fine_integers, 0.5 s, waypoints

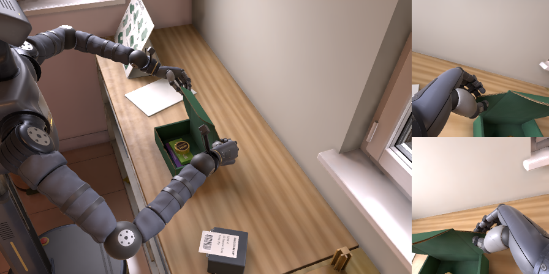R 645 -156 1011, 14 84 -53, 99 -16 0, 6, tips 15 34 125, 21 52 125, 4 58 125, -13 55 122, -28 60 110. L 628 167 1012, 23 -82 -53, -96 -27 0, 14, tips 15 -32 124, 21 -62 125, 4 -58 125, -12 -58 122, -28 -60 109. Base. Camera 208 -1020 1945, 29 67 -69, 93 -37 4
64547,-15555,101135,-17564,-14877,-9750,554,1517,3448,12462,2129,5231,12539,373,5774,12548,-1271,5497,12222,-2767,6013,10952,62816,16664,101193,18527,-14114,10288,1358,1512,-3158,12424,2054,-6197,12505,400,-5834,12528,-1242,-5848,12159,-2798,-5983,10942,0,0,0

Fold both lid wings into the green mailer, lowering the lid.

63098,-15409,100935,-18957,-13718,-10407,14,1616,4799,12094,2031,4602,12327,370,5194,12367,-1264,5248,12206,-2773,5029,10957,61405,16364,100993,19863,-12848,11001,0,1523,-3912,12428,2053,-5430,12513,400,-5022,12535,-1248,-5303,12176,-2706,-5296,10944,-8,0,6
